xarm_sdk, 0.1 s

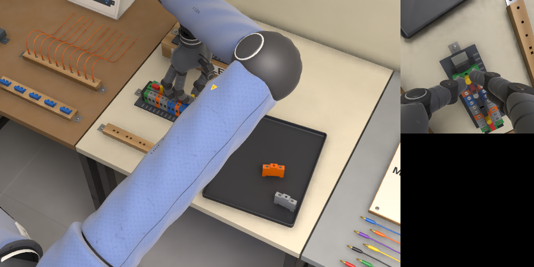R 740 108 914, -8 -3 -100, -97 22 8, 16, tips 0 -12 177, 15 12 177, -15 42 178. Base. Camera 27 -706 2181, 40 44 -80, 72 -69 -2
arm.set_servo_cartesian([739.7, 107.7, 913.9, 175.7, -2.9, -102.3])
arm.set_gripper_position(90)
arm.move_thumb(0.0, -11.8, 176.7)
arm.move_index(15.2, 11.6, 177.3)
arm.move_middle(-15.2, 42.3, 178.2)
base.move(0.0, 0.0, 0.0)

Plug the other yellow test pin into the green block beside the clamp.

arm.set_servo_cartesian([740.3, 109.0, 911.0, 176.5, -4.8, -102.3])
arm.set_gripper_position(7)
arm.move_thumb(0.0, -6.7, 174.9)
arm.move_index(15.2, 3.7, 174.3)
arm.move_middle(-15.2, 42.2, 178.3)
